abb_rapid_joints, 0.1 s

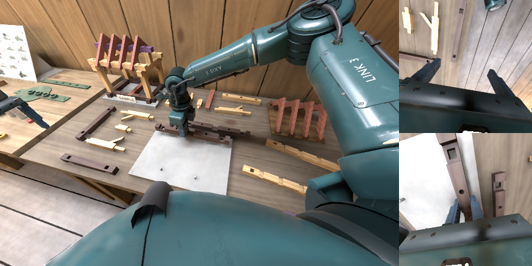R joints 110 16 -121 92 -71 65 6, 467 -55 53, 0 0 -100, 87 -49 1, 23. L joints 133 67 -125 104 -73 91 -87, 422 361 183, 0 -1 -100, -87 50 0, 110. Torso joints 295. Base. Head -15 48. Camera 105 -20 442, 65 -17 -74, -26 -97 0
T_ROB_R: MoveAbsJ [109.6,16.0,-121.4,92.1,-70.5,65.0,6.2], vmax, fine, tool0;
T_ROB_R: g_MoveTo 23.2;
T_ROB_L: MoveAbsJ [133.0,66.8,-124.7,104.1,-73.3,91.5,-87.1], vmax, fine, tool0;
T_ROB_L: g_MoveTo 110.0;
Set_torso [295.5];
Set_base [0.0,0.0,0.0];
Set_head [-15.1,48.0];

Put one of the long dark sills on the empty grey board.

T_ROB_R: MoveAbsJ [108.6,15.7,-122.0,91.9,-71.4,64.0,6.5], vmax, fine, tool0;
T_ROB_R: g_MoveTo 0.0;
Set_head [-15.0,47.9];
